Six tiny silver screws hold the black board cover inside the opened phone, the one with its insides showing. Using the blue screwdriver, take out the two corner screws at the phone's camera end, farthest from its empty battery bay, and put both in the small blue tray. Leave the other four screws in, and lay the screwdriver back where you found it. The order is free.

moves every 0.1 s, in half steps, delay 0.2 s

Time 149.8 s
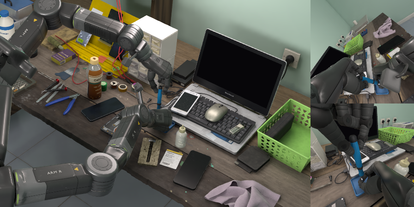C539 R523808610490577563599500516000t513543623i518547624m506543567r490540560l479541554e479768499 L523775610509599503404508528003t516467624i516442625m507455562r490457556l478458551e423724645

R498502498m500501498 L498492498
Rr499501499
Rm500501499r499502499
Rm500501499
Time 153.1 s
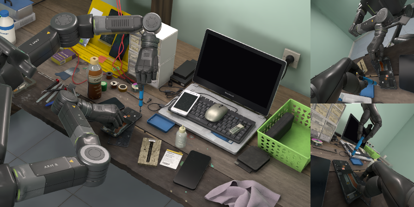C539 R486805594540591514590458513004t515533624i516562626m506543574r490541566l479539559e473770510 L507776617505599490516509598003t516467624i516443625m507455562r490457556l478458551e437739641

R500502498 L498500498
R502502498
hold
R500502498
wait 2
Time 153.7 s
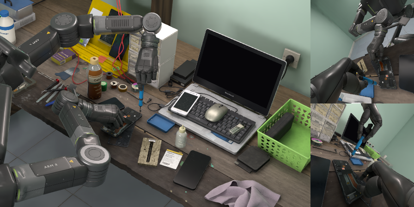C539 R486805594540591514590459513004t515533624i516562626m506543574r490541566l479539559e473770510 L507776618505599490516509598003t516467624i516443625m507455562r490457556l478458551e437739641

Rt505502501i499505501m500500501
Rt527512497i499527501m499501514r500499504l500500501
Rt545530485i502554493m497530546r499509534l500499513 Lt503476491i504522490
Rt545546469i507566479m495582544r494551554l492521540
Rt522553458i508552474m497602515r493595533l482562538
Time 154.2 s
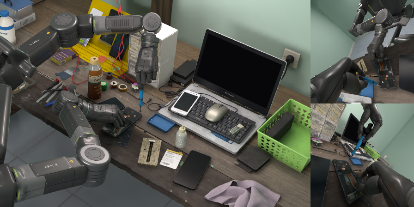C539 R486805594540591514590459513006t531539624i515578627m506543583r490540569l479539560e473771510 L507776618505599490516509598003t516467624i516443625m507455562r490457556l478458551e437739641

Rt498545462i509530477m501578487r494590502l480581512
Rt493525477i506513486r497557478l485561489
Rt495508493i503503497m502506494l495524486
Rt499493506i495481516m500478513r500498501
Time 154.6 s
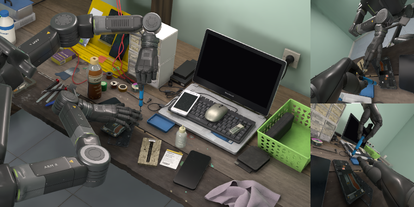C539 R486805594540591514590459513030t564597578i524640601m503645611r483632610l460607598e473771510 L507776618505599490516509598003t516466624i516443625m507455562r490457556l478458551e437739641

Rt493478514i491446528m499432515r502452520l503479512
Rt482465513i492419523m501404483r506409500l512443510
Rt469457502i497428509m502422457r507411462l519425480
Rt469463493i500456497m503463456r505447446l515444460
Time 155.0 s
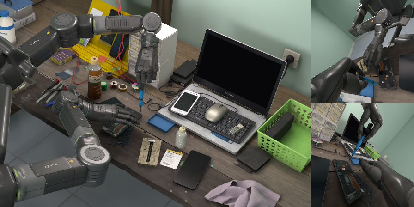C539 R486805594540591514590459513001t556588586i518608623m503602626r484613618l460606597e473771510 L507776618505599490516509598003t516466624i516443625m507455562r490457556l478458551e437739641

Rt480477493i501484497r502486463l510478462
Rt490489495i500495499m501498493
Rt496497498i500497499m500500495r500500497l501500495
R498502498t498498499i500498500l500500498
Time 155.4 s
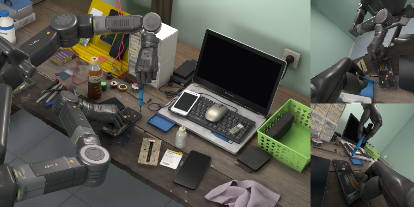C539 R486805594540591514590458512000t524547583i517551625m506544579r490540568l477539563e473771510 L507776618505599490516509598003t516466624i516443625m507455562r490457556l478458551e437739641

R500506498t499499499i500499500
R500510498t499499499 Lt502477491
R500512498e496514500
R500512500e496520500
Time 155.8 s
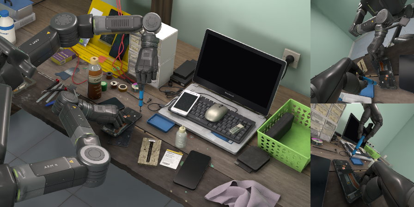C539 R486806594540591514590458513000t522545581i517549625m506544575r490540566l478539560e473771510 L507776618505599490516509598003t516466624i516443625m507455562r490457556l478458551e437739641

R500510498e496520500
R500508498e496514500
R498506498
R498506498
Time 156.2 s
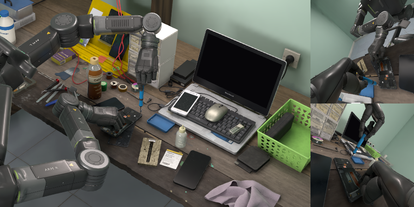C539 R487808594540591514590459513000t521544580i517548625m506544575r490540566l478539560e472775510 L507777618504599490516509598003t516466624i516443625m507455562r490457556l478458551e437739641

R498506498
R500506498
R500506498
R498506498
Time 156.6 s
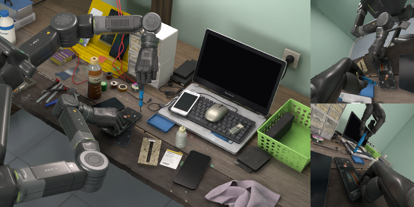C539 R487809594540591514590458513000t521544580i517548625m506544575r490540566l478539560e471776510 L507776618505599490516509598003t516466624i516443625m507455562r490457556l478458551e437739641

R498500498
hold
Ri500499500
hold
hold
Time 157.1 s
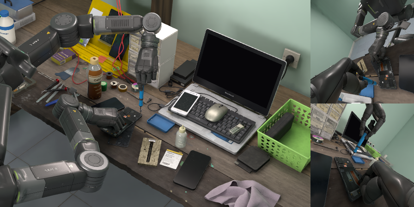C539 R487809594540591514590458513000t521544580i517548625m506544575r490540566l478539560e471776510 L507777618505599490516509598003t516466624i516443625m507455562r490457556l478458551e437739641

hold
L500504498504500500500
L504508498508500500500
L504508496
hold
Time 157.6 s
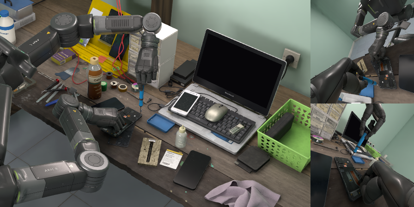C539 R487809594540591514590458513000t521544580i517547624m506544575r490540566l478539560e471776510 L507777618505600491516508598003t516466624i516443625m507455562r490457556l478458551e437739641

L498500498502500500500
Ri500501500
Lt501477491
hold
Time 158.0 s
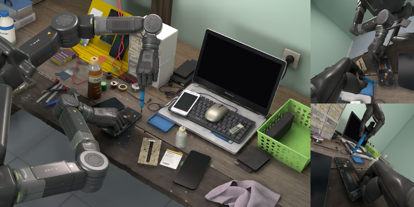C539 R487809594540591514590458513000t521544580i517547624m506544575r490540566l478539560e471776510 L508778618504600494516505599003t516466624i516443625m507455562r490457556l478458551e437739640

L496502498
Ri499503501
L498504498
Ri499503501 L498506498
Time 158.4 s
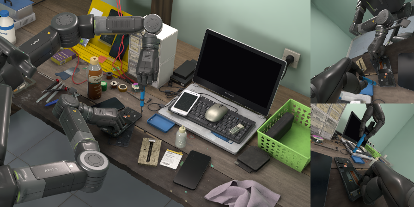C539 R487809594540591514590458513000t521544580i518546624m506544575r490540566l478539560e471776510 L507778618504600495516505599003t515466624i516443625m507455562r490457556l478458551e437739640

L498508498
Ri500502501
hold
R500502498
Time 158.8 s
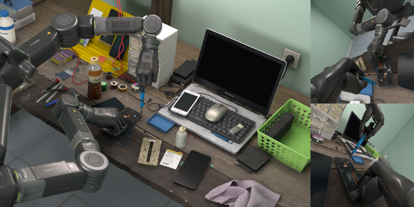C539 R486809594540591514590459513000t521544580i517548625m506544575r490540566l478539560e471776510 L507779618505600495516505599002t515466624i516443625m507455562r490457556l478458551e437739641

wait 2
Ri500499500 L498498498
L498494498
L498494498
L498496496
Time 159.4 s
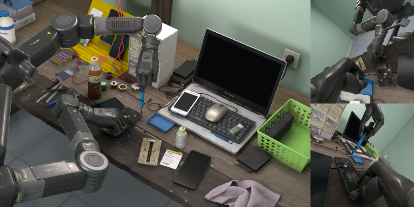C539 R487809594540591514590459513000t521544580i517549625m506544575r490540566l478539560e471776510 L507778618504600495516505599002t515466624i516443625m507455562r490457556l478458551e437739640

Ri499500500
hold
Lt503477491
L498500496
L496500494
L496502494
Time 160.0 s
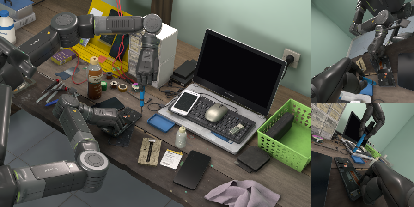C539 R487809594540591514590458513000t521544580i517548625m506544575r490540566l478539560e471776510 L507778618504600495516505599002t515466624i516443625m507455562r490457556l478458551e437739640

L498504496
L498506498
L498508498
hold
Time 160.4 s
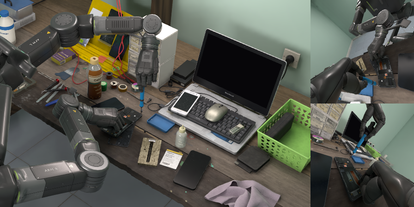C539 R487809594540591514590458513000t521544580i517548625m506544575r490540566l478539560e471776510 L507778617505600495516505599002t515466624i516443625m507455562r490457556l478458551e437739641

hold
L498498498
L498494500
hold
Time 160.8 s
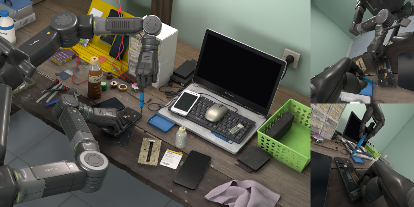C539 R487809594540591514590458513000t521544580i517548625m506544575r490540566l478539560e471776510 L507779617505600495516505599002t515466624i516443625m507455562r490457556l478458551e437739641

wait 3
Ri500499500
L498502496
L498504496t504476490
L498506498
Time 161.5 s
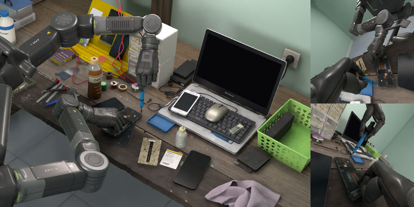C539 R487809594540591514590458513000t521544580i517548625m506544575r490540566l478539560e471776510 L507778617504600495516505599002t515466624i516443625m507455562r490457556l478458551e437739641

L498506498
L498506498
hold
Ri500499500
hold
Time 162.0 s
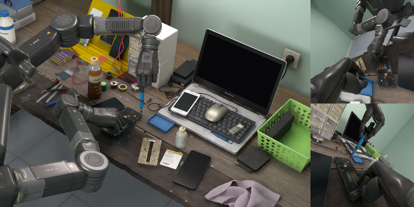C539 R487809594540591514590458512000t521544580i517548625m506544575r490540566l478539560e471776510 L507778617505600494516505599002t515466624i516442625m507455562r490457556l478458551e437739641

L498504498
L498500498
L498494498
hold
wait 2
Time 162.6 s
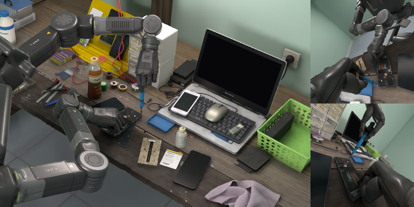C539 R487809594540591514590459512000t521544580i517547624m506544575r490540566l478539560e471776510 L507778617504600495516505599002t516466624i516442625m507455562r490457556l478458551e437739641

hold
Ri500501500
L500500498
Ri499502500 L500502498
L498504496
L498508496
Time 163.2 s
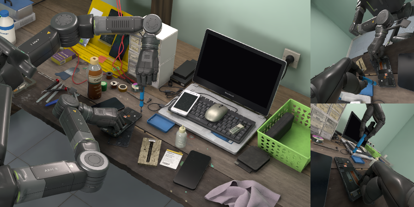C539 R487809594540591514590458513000t521544580i518546624m506544575r490540566l478539560e471776510 L507778617505600495516505599002t516466624i516442625m507455562r490457556l478458551e437739640

Ri499503501 L498508498
hold
Ri499503501
Ri499503501
